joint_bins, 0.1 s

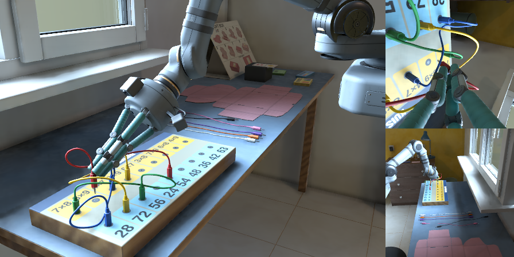R joints -41 1 55 108 126 46 -139, 525 554 106, 24 76 -60, -62 60 51, 8. Torso joints 726. Camera 58 1030 430, 45 -82 -35, -88 -48 0

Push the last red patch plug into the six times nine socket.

128 128 129 127 128 128 128 1 128
